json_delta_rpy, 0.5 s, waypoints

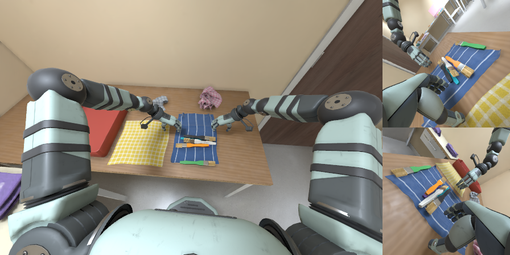R 528 -121 59, 1 1 -100, -1 100 1, 60, tips 12 4 104, 18 76 105, 3 77 105, -10 78 102. L 503 148 59, 0 0 -100, -3 100 0, 62, tips 13 -2 104, 18 -77 105, 4 -77 105, -10 -78 102. Base. Head 5 55. Camera 128 6 640, 57 5 -82, 9 -100 0

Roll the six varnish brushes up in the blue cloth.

{"right": {"position": {"x": -42.2, "y": -29.7, "z": -3.5}, "thumb": {"thumb_x": -0.2, "thumb_y": -0.8, "thumb_z": -0.1}, "index": {"index_x": 0.0, "index_y": -0.4, "index_z": 0.1}, "middle": {"middle_x": 0.0, "middle_y": -1.1, "middle_z": 0.0}, "ring": {"ring_x": 0.0, "ring_y": -1.7, "ring_z": 0.0}}, "left": {"position": {"x": -57.7, "y": 22.9, "z": -4.0}, "rotation": {"roll": 0.0, "pitch": -0.1, "yaw": -1.1}, "grip": 0.76, "thumb": {"thumb_x": -0.1, "thumb_y": -0.1, "thumb_z": 0.0}, "index": {"index_x": 0.3, "index_y": 0.9, "index_z": 0.2}, "middle": {"middle_x": 0.0, "middle_y": 1.2, "middle_z": 0.0}, "ring": {"ring_x": 0.0, "ring_y": 1.8, "ring_z": 0.0}}, "base": {"forward": -0.1, "left": 0.0, "turn_left": 0.0}}
